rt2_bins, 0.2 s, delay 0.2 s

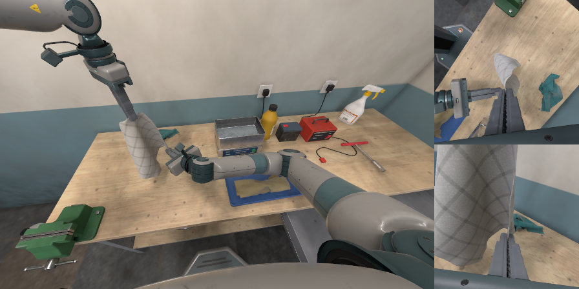R 575 147 1068, 72 56 -41, 62 -79 0, 2. L 565 219 1281, -1 0 -100, 71 71 -1, 3. Base. Head -8 48. Camera 134 -10 1580, 66 -9 -75, -14 -99 0

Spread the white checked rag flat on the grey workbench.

0 128 126 129 126 129 131 254 128 128 127 128 127 126 255 128 128 128 128 128
